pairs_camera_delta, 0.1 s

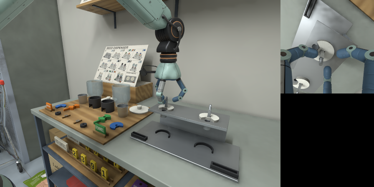R 102 32 546, 2 96 28, 56 -24 79, 42, tips 0 -29 132, 25 15 132, -25 15 132. Base. Camera 311, 0 -96 -26

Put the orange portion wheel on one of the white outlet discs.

position x=-31 y=-14 z=+15 rotation rx=+0.0 ry=-3.4 rz=-0.9 grip=+1 thumb thumb_x=+0 thumb_y=-1 thumb_z=+0 index index_x=+0 index_y=+0 index_z=+0 middle middle_x=-1 middle_y=+0 middle_z=+0 | base forward=+0 left=+0 turn_left=+0.0
